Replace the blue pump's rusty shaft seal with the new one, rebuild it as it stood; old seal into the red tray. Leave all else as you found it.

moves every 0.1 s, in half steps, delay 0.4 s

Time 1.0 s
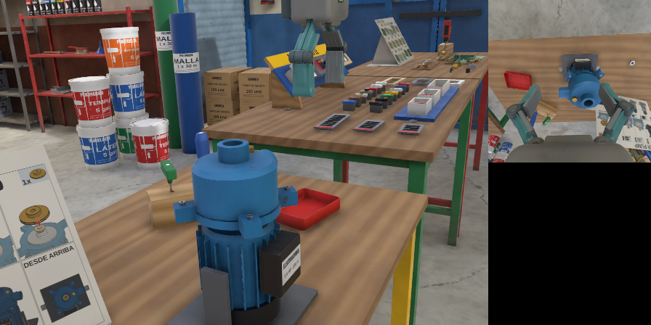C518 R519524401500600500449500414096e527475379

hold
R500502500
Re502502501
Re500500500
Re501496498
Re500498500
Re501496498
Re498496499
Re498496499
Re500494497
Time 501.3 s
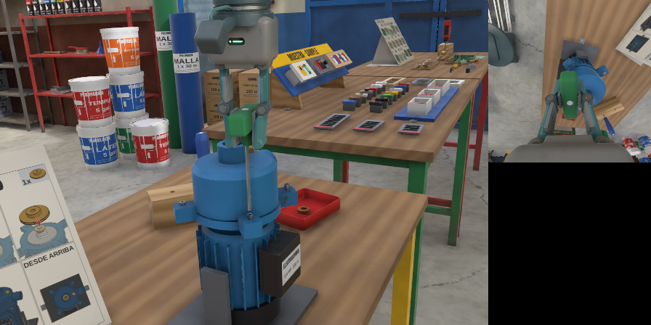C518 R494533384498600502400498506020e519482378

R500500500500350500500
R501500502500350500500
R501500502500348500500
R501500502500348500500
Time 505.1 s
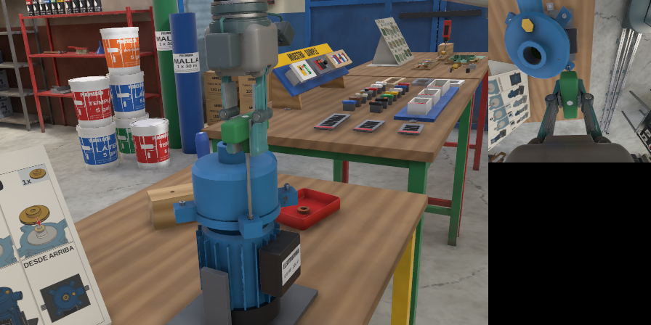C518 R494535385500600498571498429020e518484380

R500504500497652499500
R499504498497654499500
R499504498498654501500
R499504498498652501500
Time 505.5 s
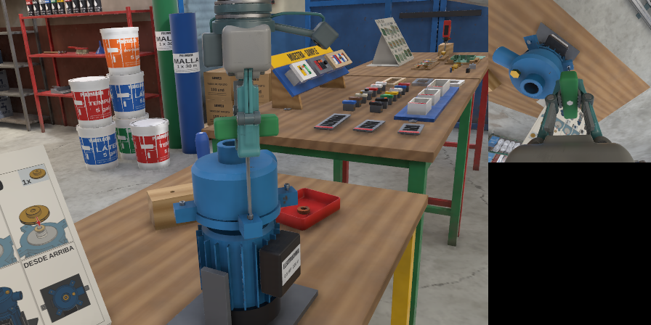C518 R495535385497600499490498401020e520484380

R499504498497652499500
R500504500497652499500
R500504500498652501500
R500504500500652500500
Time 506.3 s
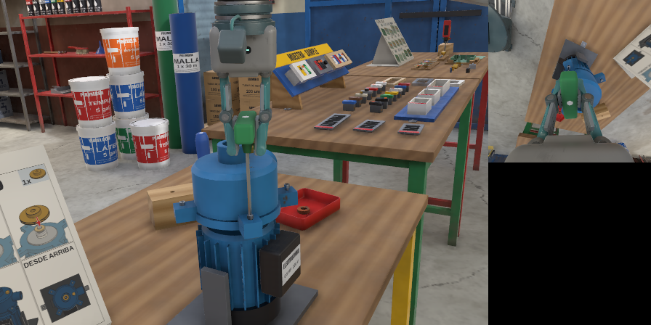C518 R494535385498600502404497529020e519484378

R500502500500618500500
R500492500500580500500
R500484500500536500500
R500482500500476500500
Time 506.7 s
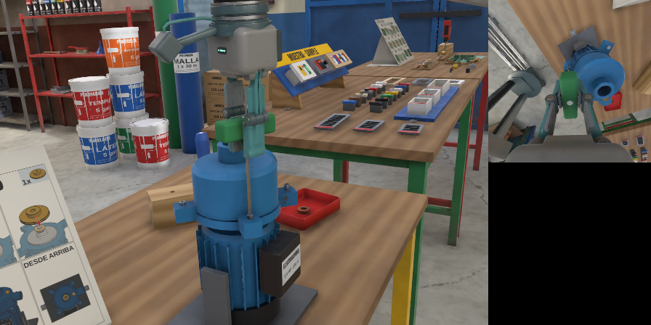C518 R494535385500600503461497592020e518484378

R500484500500426500500
R499494498500388500500
R499500498500366500500
R502500499500356500500
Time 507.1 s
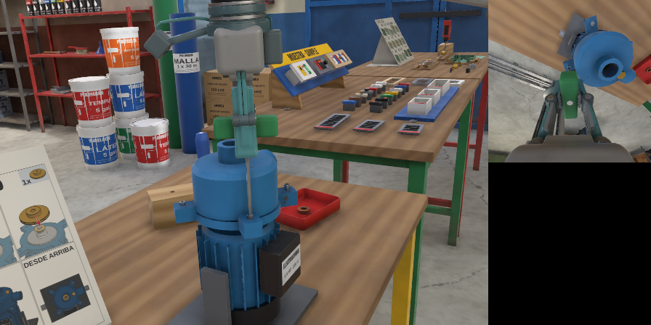C518 R494534385502600503501497600020e517482378

R502500499500350500500
R500500500500350500500
R500498500500350500500
R500498500500350500500
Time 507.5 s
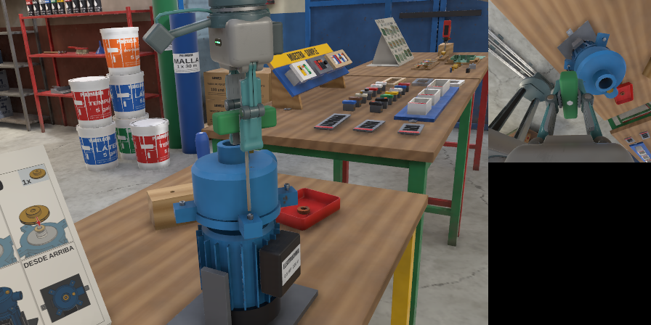C518 R494533385500600503441497581020e518482378

R500500500500350500500
R500500500500350500500
R502500499500350500500
R503500501500350500500
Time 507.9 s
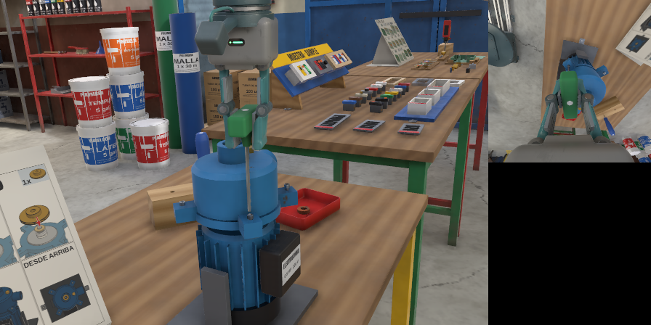C518 R494533384497600502400497506020e520482378

R501500502500350500500
R501500502500350500500
R500500500500348500500
R500500500500348500500
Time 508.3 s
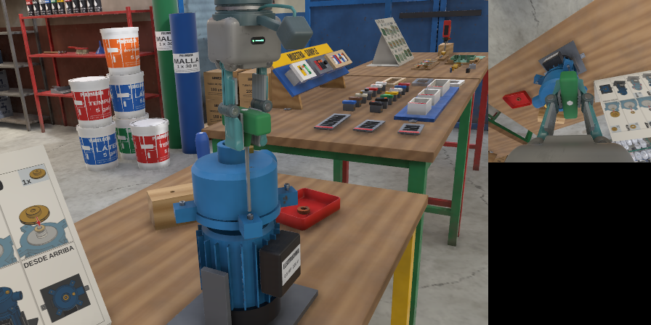C518 R494533384497600499432497427020e520482379

R500498500500350500500
R500498500500350500500
R500500500500350500500
R500500500501350502500
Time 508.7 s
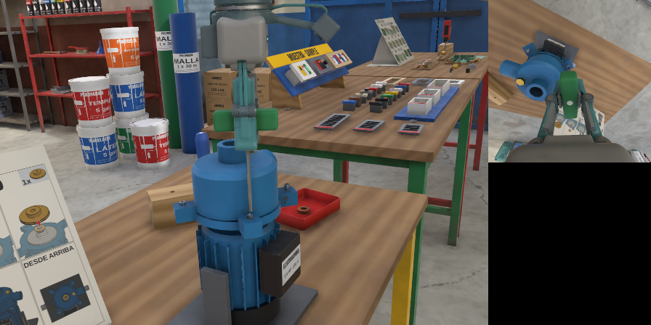C518 R495533385499600497514497401020e519482381

R498500501501350502500
R499500503500348500500
R498500501500348500500
R500502500500350500500
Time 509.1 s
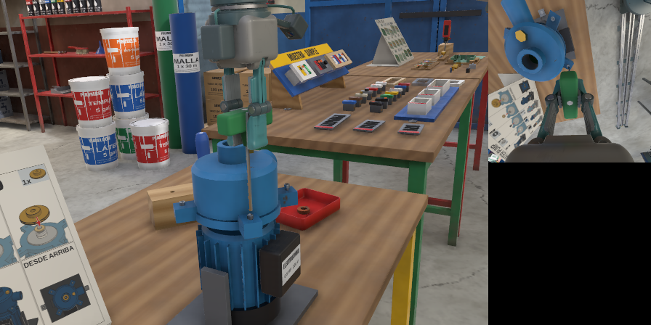C518 R495533385501600497585497447020e517482380

R500502500500354500500
R500504500500370500500
R500506500500392500500
R500510500500430500500
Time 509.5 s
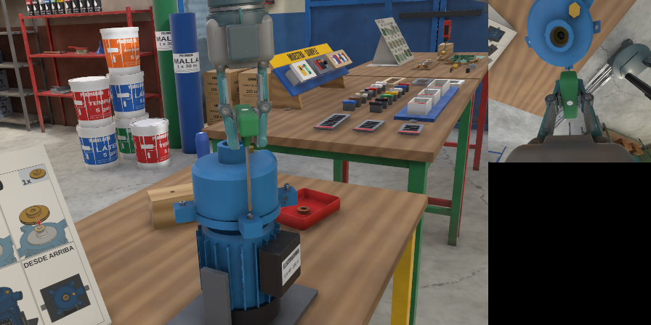C518 R494533385503600499594498533020e516482380

R500514500
hold
R500506500500496500500
hold
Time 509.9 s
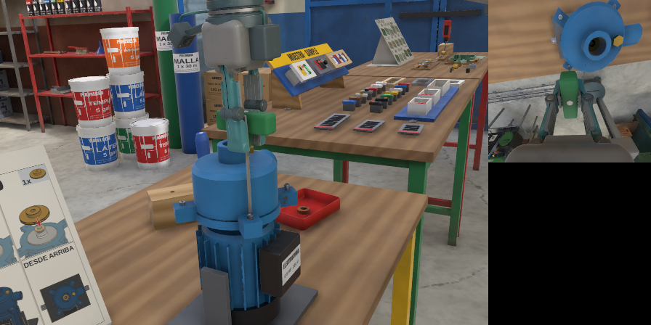C518 R494534385503600501549498587020e517483379

hold
hold
R500502500500534500500
R500502500500572500500
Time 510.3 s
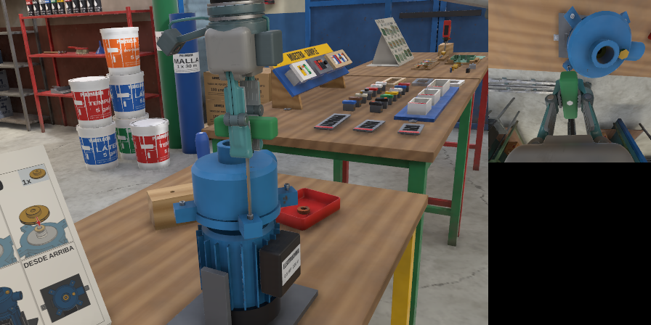C518 R494535385502600501540498592020e517484379

R500502500500610500500
R500502500500632500500
R502502499500644500500
R502502499500648500500
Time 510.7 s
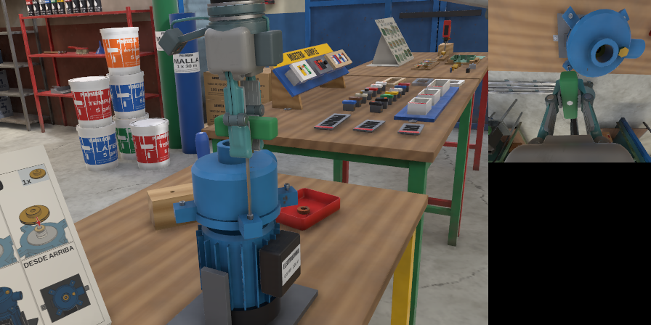C518 R494535385502600501554498584020e517484379

R502502499500650500500
R500502500499650498500
R500502500499650498500
R500504500499650498500
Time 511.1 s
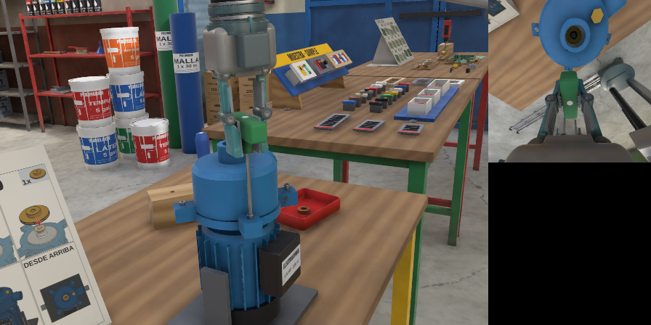C518 R494535385502600499598498519020e517484380

R502502499500650500500
R502502499500650500500
R502502499500650500500
R500502500497652499500
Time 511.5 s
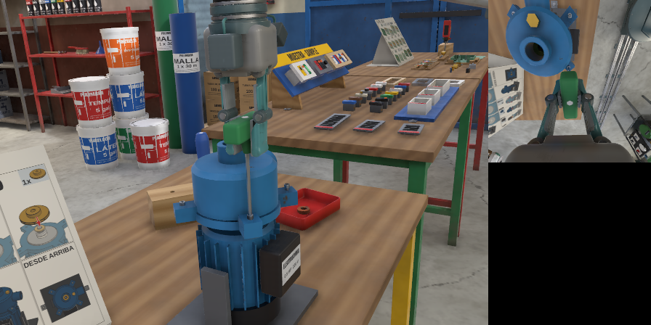C518 R494535385501600498577498437020e518484380

R500502500497652499500
R500502500497650499500
R499502498499650498500
R499502498499650498500
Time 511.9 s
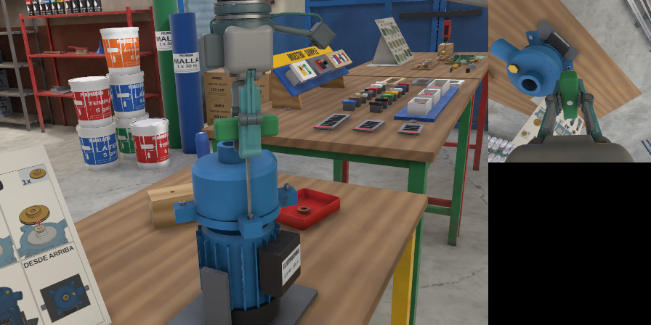C518 R494535385498600498500498400020e519484380

R499502498500650500500
R500502500498650501500
R500502500498650501500
R500502500498652501500
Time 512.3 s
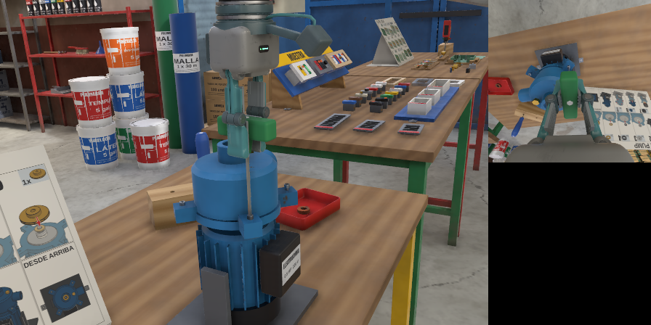C518 R494536385497600500423498436020e520484379

R499502498500652500500
R499502498500650500500
R500502500500650500500
R500502500498648501500
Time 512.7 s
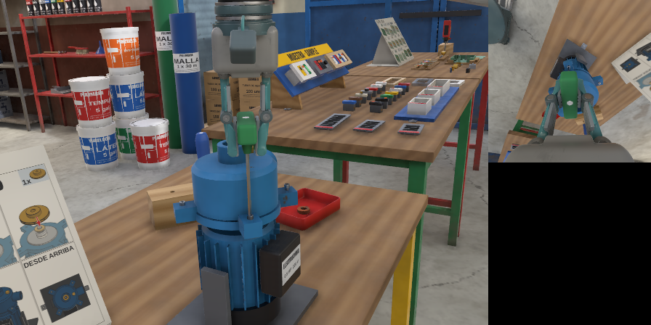C518 R494536385498600502402497519020e519484378

R500502500498636501500
R500502500500616500500
R500492500500578500500
R500484500500534500500
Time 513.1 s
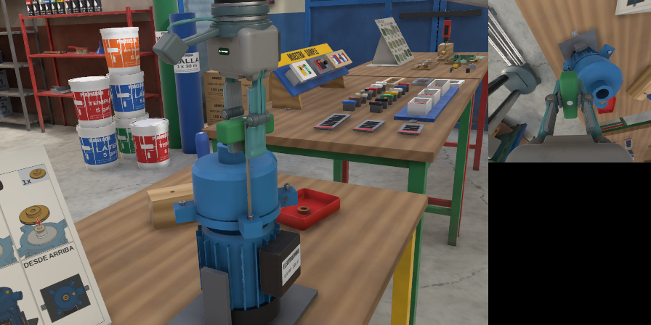C518 R494536385500600503453497588020e518484378

R500482500500476500500
R500488500500424500500
R499496498500386500500
R499498498500364500500
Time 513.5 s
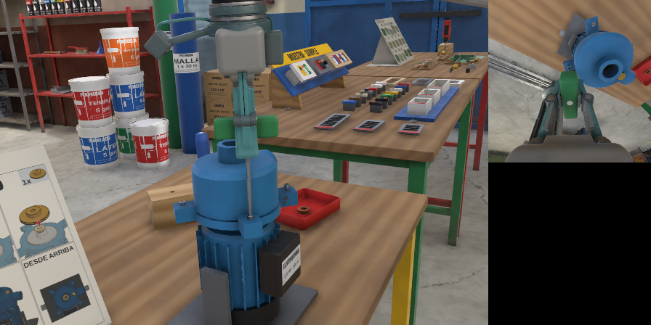C518 R494535385501600503503497600020e517483378

R500498500500356500500
R500500500500352500500
R500500500500350500500
R500500500500350500500
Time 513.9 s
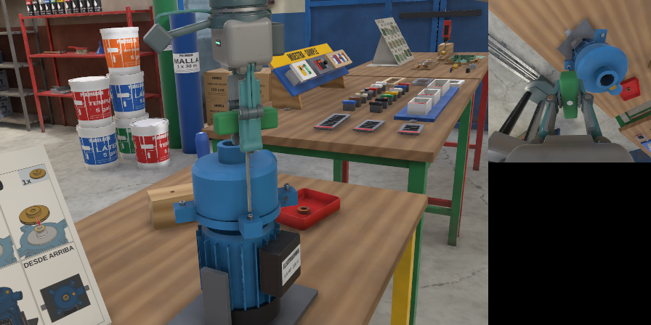C518 R494533385500600503450497586020e518482378

R502500499500350500500
R502500499500350500500
R500500500500350500500
R500498500500350500500
